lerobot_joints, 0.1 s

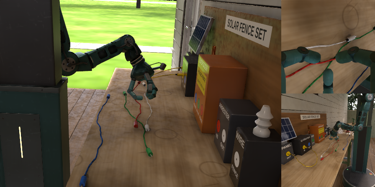R joints 58 7 102 -21 -79 151, 169 -378 70, -58 -19 -79, -65 70 31, 29, tips 0 -23 136, 20 11 136, -20 12 136. Torso joints 759. Base. Camera -959 -314 469, 95 -3 -32, -2 -100 5
{"j1.pos": 57.6, "j2.pos": 7.2, "j3.pos": 102.4, "j4.pos": -20.8, "j5.pos": -79.1, "j6.pos": 150.8, "grip.pos": 20, "thumb_x.pos": 0.0, "thumb_y.pos": -23.0, "thumb_z.pos": 136.3, "index_x.pos": 19.9, "index_y.pos": 11.5, "index_z.pos": 136.4, "middle_x.pos": -20.0, "middle_y.pos": 11.6, "middle_z.pos": 136.3, "t1.pos": 758.6, "forward.pos": 0.0, "left.pos": 0.0, "turn_left.pos": 0.0}

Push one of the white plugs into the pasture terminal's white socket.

{"j1.pos": 57.2, "j2.pos": 7.3, "j3.pos": 102.1, "j4.pos": -21.1, "j5.pos": -79.1, "j6.pos": 151.1, "grip.pos": 20, "thumb_x.pos": 0.0, "thumb_y.pos": -23.0, "thumb_z.pos": 136.3, "index_x.pos": 20.0, "index_y.pos": 11.5, "index_z.pos": 136.3, "middle_x.pos": -19.9, "middle_y.pos": 12.0, "middle_z.pos": 136.2, "t1.pos": 758.6, "forward.pos": -37.5, "left.pos": 0.0, "turn_left.pos": 0.0}
